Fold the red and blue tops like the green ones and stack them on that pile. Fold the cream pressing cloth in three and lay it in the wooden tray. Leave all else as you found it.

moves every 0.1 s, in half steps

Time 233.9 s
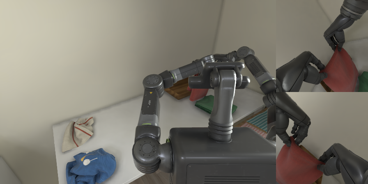C531 R616609499473591532440458568002t514535625i522551626m503553626r487549623l472549609e659611402 L593609482505591542492542410002t516466625i522449626m509448627r487452622l472451609e514594415

R512518480 L510518481e506498499
R513516477 L514516479e509488495
R515514474 L515516474e508484493
R518514470 L518512470e512486493
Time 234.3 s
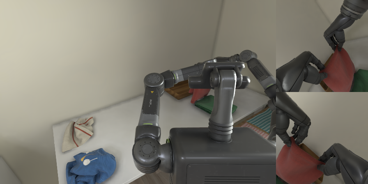C531 R619613495472591532440458568002t514535625i522551626m503553626r487549623l472549609e665615398 L595613479505591542492542410002t516466625i522449626m509448627r487452622l472451609e515591414

R520516469 L519514467
R520518469 L520518469
R516524471 L516526471
R517528473 L515530474
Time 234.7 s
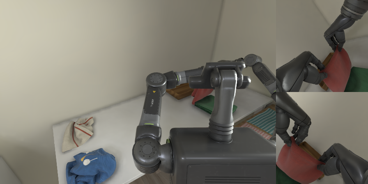C531 R623617490472591532440458568002t514535625i522551626m503553626r487549623l472549609e671618393 L599617473505591542492542410002t516466625i522449626m509448627r487452622l472451609e517591414

R517530473 L516532471
R519534472 L518532470
R517534473 L518534470
R517536473 L517536473
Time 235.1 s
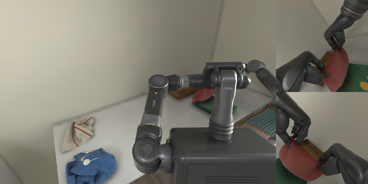C531 R626623485472591532440458568002t514535625i522551626m503553626r487549623l472549609e676623387 L603623468505591542492542410002t516466625i522449626m509448627r487452622l472451609e519594414

R518536470 L518538470
R520536469 L518536470
R520534469 L520536469
R519532472 L520532469
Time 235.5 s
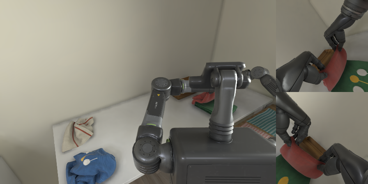C531 R631632479472591532440458568002t514535625i522551626m503553626r487549623l472549609e681627380 L607632462505591542492542410002t516466625i522449626m509448627r487452622l472451609e523598415

R518532470 L520532469
R520532469 L516532471
R520532469 L518532470
R519528472 L518530470
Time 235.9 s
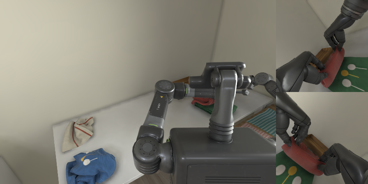C531 R635639474472591532440458568002t514535625i522551626m503553626r487549623l472549609e685629373 L611639457505591542492542410002t516466625i522449626m509448627r487452622l472451609e527602414

R517526473 L518526470
R517524473 L517524473e523528497
R517524473 L515522474e521538497
R516520475 L515522474e523534497
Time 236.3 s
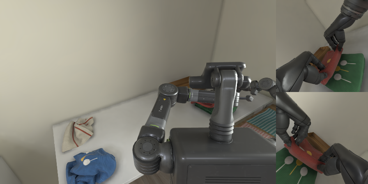C531 R639644469472591532440458568002t514535625i522551626m503553626r487549623l472549609e688630366 L615644452505591542492542410002t516466625i522449626m509448627r487452622l472451609e531607414

R514518476 L515520474
R514518476 L514518476
R514516476 L514516476
R513514477 L513514477
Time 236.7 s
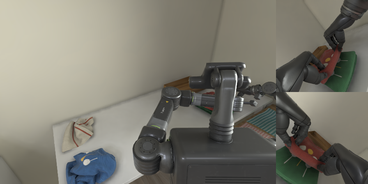C531 R642648464472591532440458568002t514535625i522551626m503553626r487549623l472549609e690631361 L618648447505591542492542410002t516466625i522449626m509448627r487452622l472451609e534610413

R512512480 L511512478
R510512481 L512512480
R512512480 L510512481
R512510480 L512512480
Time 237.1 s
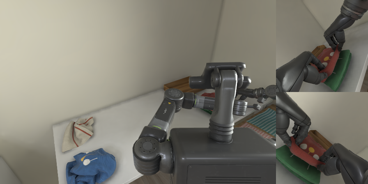C531 R644651461472591532440458568002t514535625i522551626m503553626r487549623l472549609e692630356 L621651444505591542492542410002t516466625i522449626m509448627r487452622l472451609e537612411

R511510483 L510510481e517518493
R505504488 Le512516496
L501500493
hold
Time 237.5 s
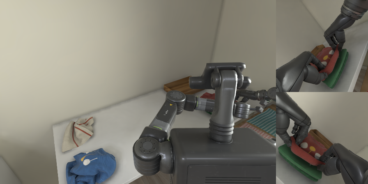C531 R646653458472591532440458568002t514535625i522551626m503553626r487549623l472549609e692629354 L622653441505591542492542410002t516466625i522449626m509448627r487452622l472451609e539614411

R499498498
R499498498
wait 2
Rt505536483i497481491m501492495r500501500l499502500 Lt503465484i497517492m496512494r500498500l499497500
Rt502515493i499501499m501506498r500508500l497514502 Lt501485494i499501499m496498498r500489501l498486502
Rt501489499i499520500m501517500r499524500l499526501 Lt499510499i500480501m497479500r498470502l499474501
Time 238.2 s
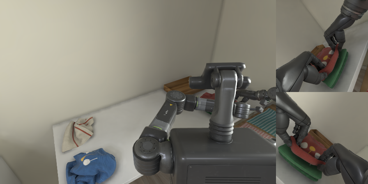C531 R646653458472591532440458568003t515536625i523553626m503555626r486552623l471553610e692629354 L623653441505591542492542410003t516466625i523447626m505447627r487449622l471447610e539614411

Rt500478500i499526499m501520500r500524500l501527500 Lt499521500i499477500m499476500r499470501l501473500
Rt501474500i499526498m501517499r501518499 Lt499525500i498475498m499480498r501481499
Rt500485500i500513499m500513500r502510499l502508498 L497498499t500515500i499485498m499488498r502493498l502491499
Rt500496500i500503500m500507500r501506499l501504499 Lt500505500i499494499m500495499l501496499
